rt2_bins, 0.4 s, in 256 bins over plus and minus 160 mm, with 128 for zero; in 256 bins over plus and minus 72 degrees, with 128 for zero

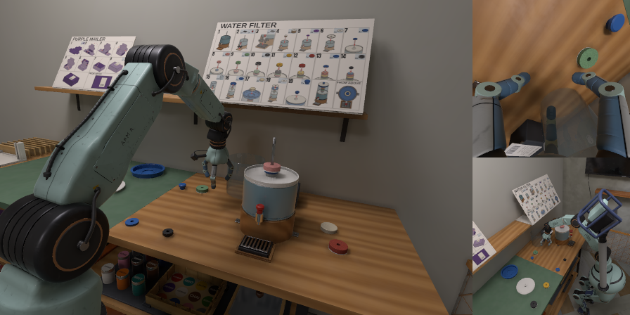R 587 -6 104, 20 10 -98, 95 21 21, 76, tips 0 -46 147, 40 23 147, -40 23 147. Base. Camera -274 -387 484, 90 32 -29, 34 -94 5

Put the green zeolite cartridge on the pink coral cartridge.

0 164 177 95 123 143 127 118 128 128 128 128 128 128 128 128 128 128 128 128
